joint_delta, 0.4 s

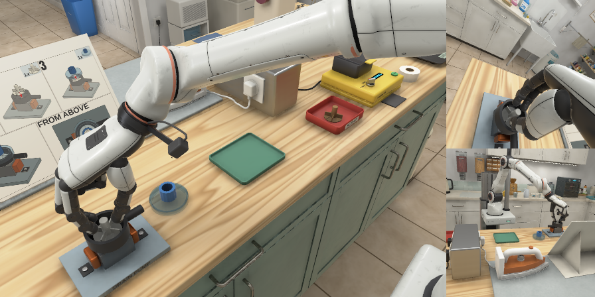R joints -22 21 93 31 48 -82, 625 353 121, 4 8 -100, 43 90 9, 23, tips 21 45 177, 34 88 178, 8 88 178, -14 57 88, -30 55 80. Torso joints 491. Base. Camera 177 494 617, 54 -55 -64, -72 -69 -2

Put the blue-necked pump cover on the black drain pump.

R500500494494508502501t500500500i500500500m500500500r500500505l500500504 B500500500
